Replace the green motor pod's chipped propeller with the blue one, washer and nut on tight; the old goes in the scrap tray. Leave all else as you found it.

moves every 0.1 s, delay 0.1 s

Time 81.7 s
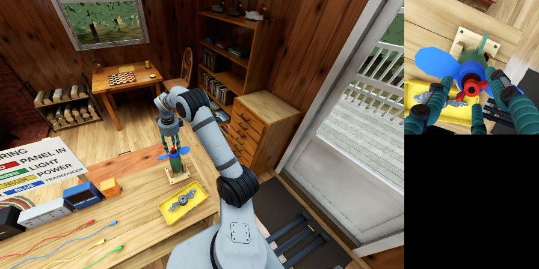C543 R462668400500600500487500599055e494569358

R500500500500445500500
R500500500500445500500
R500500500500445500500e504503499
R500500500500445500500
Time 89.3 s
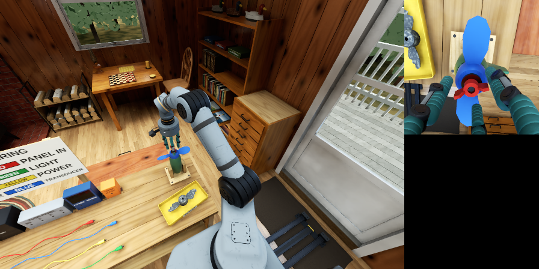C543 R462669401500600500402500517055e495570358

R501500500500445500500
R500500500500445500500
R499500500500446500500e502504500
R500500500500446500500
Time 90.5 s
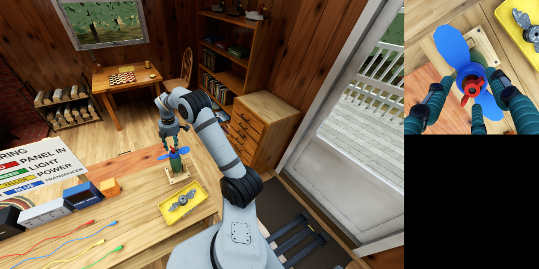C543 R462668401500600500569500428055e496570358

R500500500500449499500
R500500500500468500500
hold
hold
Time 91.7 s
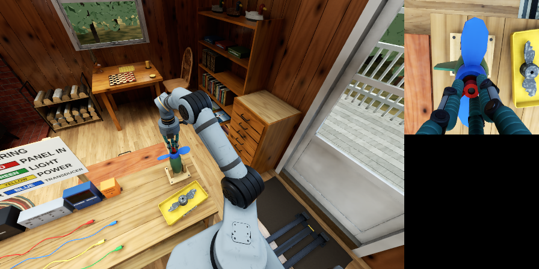C543 R462668401500600500594500465023e496571358

R499500501500548500500
R499500501500554500500
R500500501500556501492
R500500501500555501500
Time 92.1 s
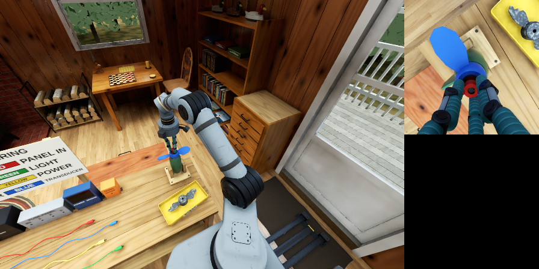C543 R462668401500600500548500412021e496571359

R500500502500555500500
R500500502500555500500
R500500502500555500500
R500500502500555500500
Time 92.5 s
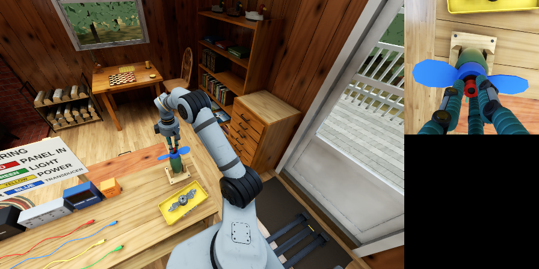C543 R462668401500600500466500406021e495571359

R500500502500555500500
R501500502500555500500e502501500
R501500502500555500500
R501500502500555500500
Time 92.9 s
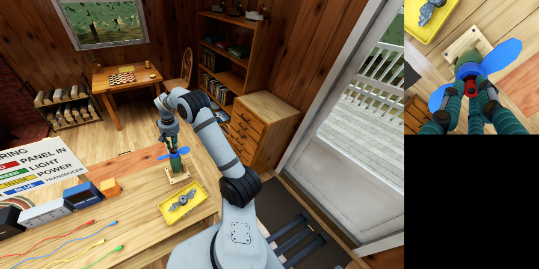C543 R462668401500600500408500462021e495570359

R501500502500555500500
R501500501500555500500
R501500501500555500500
R501500501500555500500
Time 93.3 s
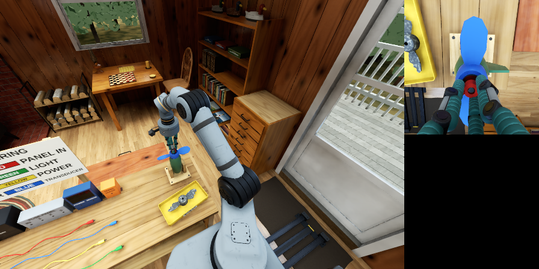C543 R461669401500600500410500543021e495570359

R501500501500555500500e502501500
R501500501500556500500
R501500500500555500500
R501500500500554500500
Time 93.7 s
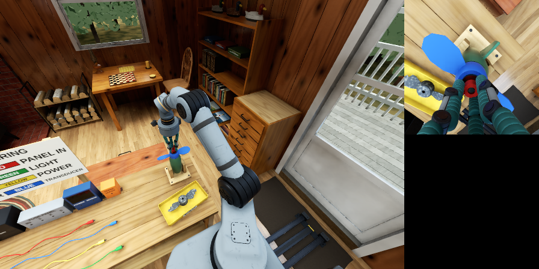C543 R461669401500600500472500596021e494570359

R501500500500555500500
R501500500500556500500
R501500500500551500500
R500500500500532500500
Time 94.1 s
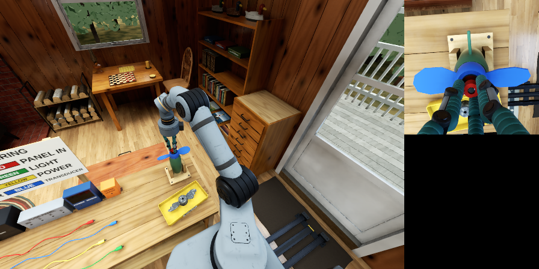C543 R462669401500600500552500586021e494569359

R500500500500511500500
hold
hold
R500500500500500500534
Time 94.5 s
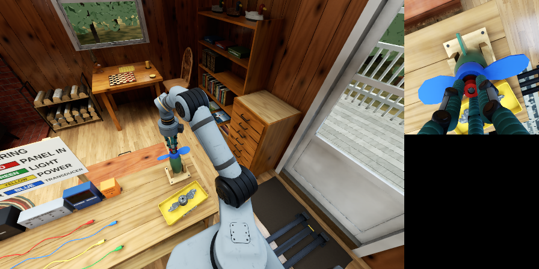C543 R462669401500600500567500575021e494569359

hold
hold
hold
hold
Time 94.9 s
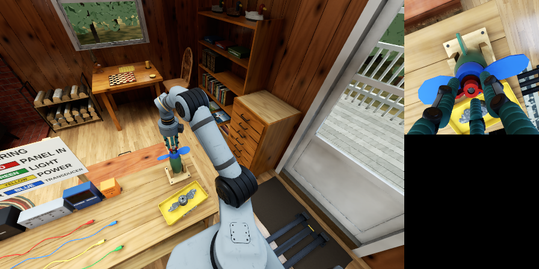C543 R462669401500600500567500574040e494569359

R500500500500498500500
R500500500500488500500
R500500500500476500500
R500500500500462500500e504503499
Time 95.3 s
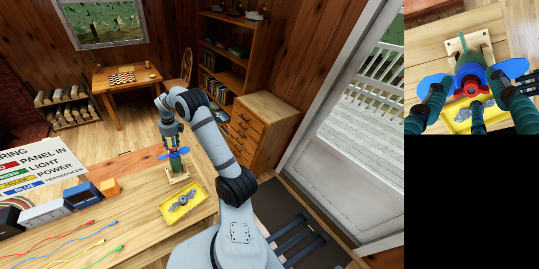C543 R462669401500600500557500582055e494569359

R500500500500451500500
R501500500500446500500
R500500500500445500500
R499500500500445500500
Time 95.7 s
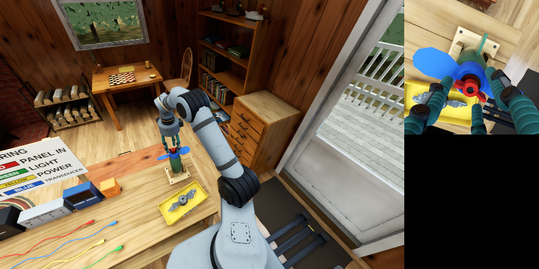C543 R462669401500600500486500599055e494570359

R499500500500445500500
R500500500500446500500
R501500500500445500500
R500500500500446500500
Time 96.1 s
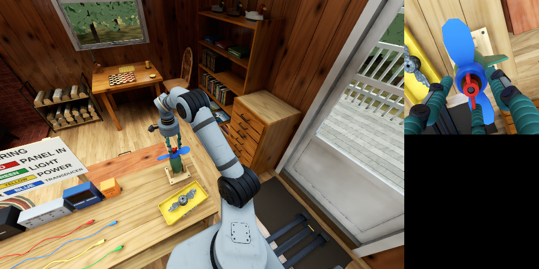C543 R462669401500600500417500556055e494570358

R500500500500445500500
R500500500500445500500
R500500500500445500500e503505501
R500500500500445500500
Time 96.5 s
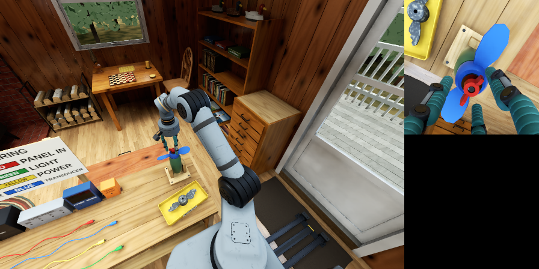C543 R462669401500600500403500476055e495570358

R501500500500446500500
R500500500500446500500
R499500500500445499500
R500500500500445499500
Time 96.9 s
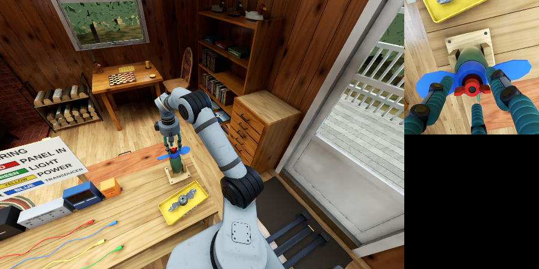C543 R462669401500600500453500412055e496571358

R500500500500445500500
R501500500500446500500
R501500500500446499500
R500500500500445499500
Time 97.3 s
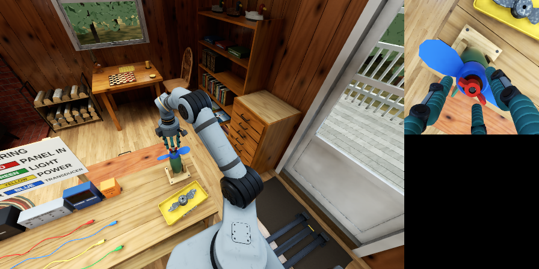C543 R462669401500600500534500406055e496571358

R499500500500445500500
R500500500500445500500
R501500500500449500500
R500500500500468500500e502505501
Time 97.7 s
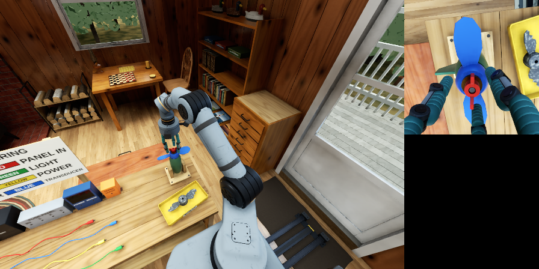C543 R462669401500600500588500453055e496571358

hold
hold
hold
R500500500500501500460
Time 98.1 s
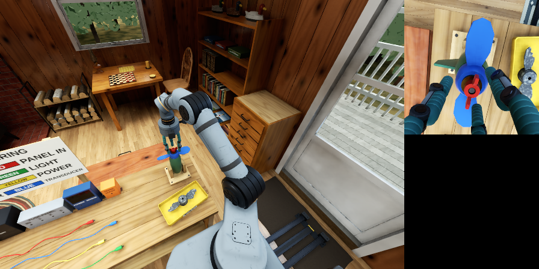C543 R462669401500600500598500479055e496572359

R500500500500502500460
R500500500500503500460
R500500500500505500500
R500500500500512500500
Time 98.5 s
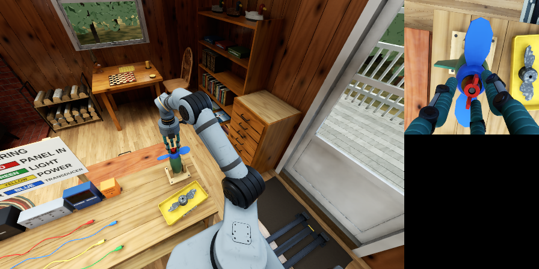C543 R462669401500600500597500476037e496572359

R500500500500520500500
R501500502500534500500
R501500502500547500500
R501500502501553500500
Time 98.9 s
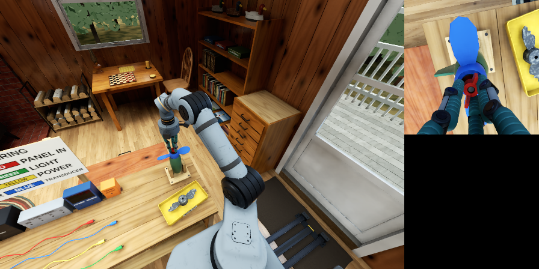C543 R462669401500600500580500440022e496572359

R501500502500554500492
R501500502500555500500
R501500502500554500500
R501500502500554500500
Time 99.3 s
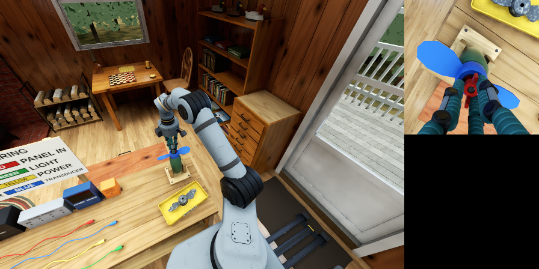C543 R461669401500600500510500401021e495571359

R501500501500554500500
R501500501500554500500
R501500501500554500500e502502500
R501500501500554500500
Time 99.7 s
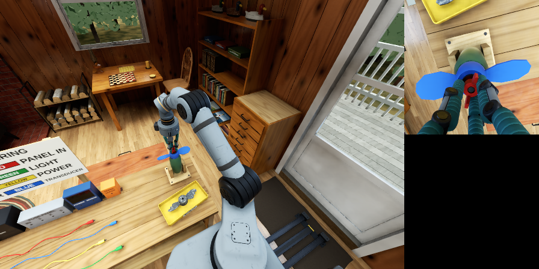C543 R462669401500600500434500425021e495570359

R501500501500554501500
R501500501500554501500
R501500501500554500500
R501500501500554500500
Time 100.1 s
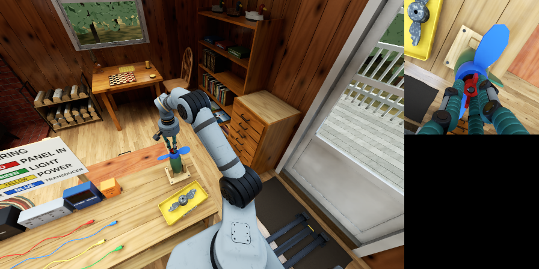C543 R462669401500600500400500497021e495571359

R501500501500553501500
R500500501500554500500
R500500501500554500500
R500500501501554500500e502500498
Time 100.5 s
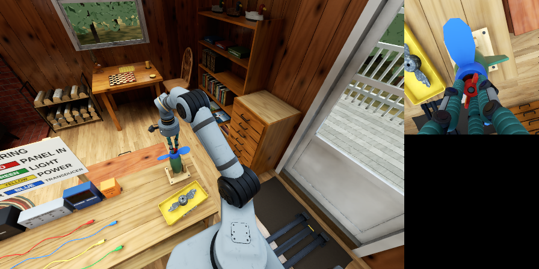C543 R462669401500600500429501571021e494570359

R500500501501554500500
R500500501500553501500
R500500501500550500500
R500500501501531500500
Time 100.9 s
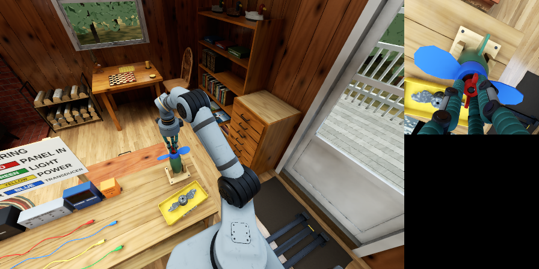C543 R462669401500600500493500600021e495570359

R500500501501511500500
hold
hold
R500500501500499500534
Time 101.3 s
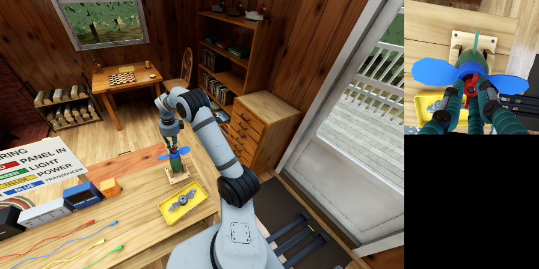C543 R462669401500600500521500598021e494570359

hold
hold
hold
hold
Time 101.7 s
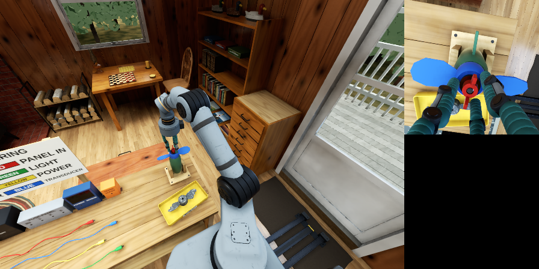C544 R462669401500600500521500598041e494570359

R499500500500498500500
R500500500500488500500
R500500500500476500500
R500500500501463500500
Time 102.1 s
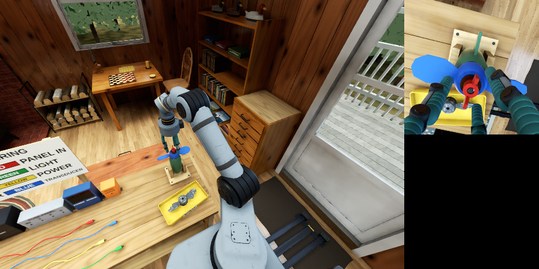C543 R462669401500600500508500600055e494570359

R500500500501453500500
R500500500500449500500
R500500500500448500500
R500500500500448500500
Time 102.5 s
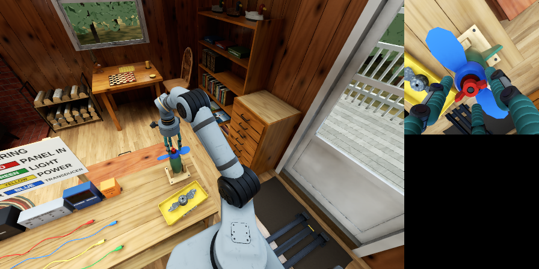C543 R462669401500600500441500581055e495570359

R500500500500448500500
R500500500500448499500e501505501
R500500500500448499500
R501500500500448500500
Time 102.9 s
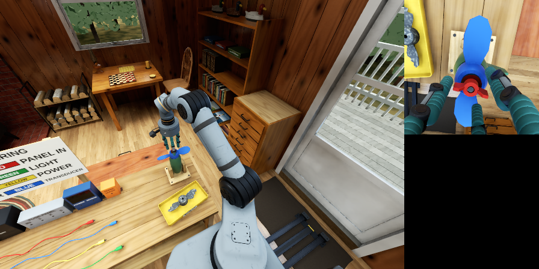C543 R462669401500600500401500515055e495570358

R500500500500448500500
R500500500500448500500
R500500500500448500500
R500500500500448500500
